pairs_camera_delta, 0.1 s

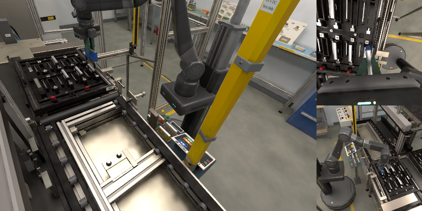R -343 -278 800, -13 73 67, 57 -50 65, 14. Base. Camera 686, 13 -73 -67

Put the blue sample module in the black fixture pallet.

position x=+0 y=+0 z=+0 grip=-14 | base forward=+28 left=-44 turn_left=+1.2
